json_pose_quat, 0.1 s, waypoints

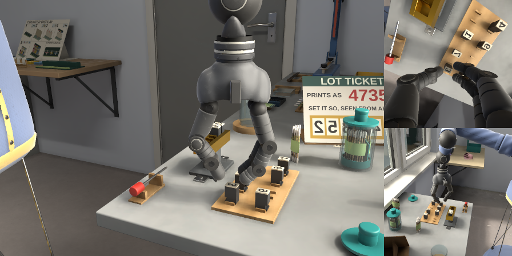R 641 -37 66, -1 0 -100, 99 12 -1, 21, tips 0 -23 177, 15 21 179, -15 21 178. Camera 669 -582 311, -16 94 -31, 99 16 -2
{"arm": {"position": [0.641, -0.037, 0.066], "rotation": [0.002, -0.663, -0.749, 0.002], "gripper": 0.021, "thumb": [0.000, -0.023, 0.177], "index": [0.015, 0.021, 0.179], "middle": [-0.015, 0.021, 0.178]}}

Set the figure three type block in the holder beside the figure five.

{"arm": {"position": [0.642, -0.036, 0.051], "rotation": [0.002, -0.661, -0.750, -0.002], "thumb": [0.000, -0.023, 0.176], "index": [0.015, 0.021, 0.178]}}
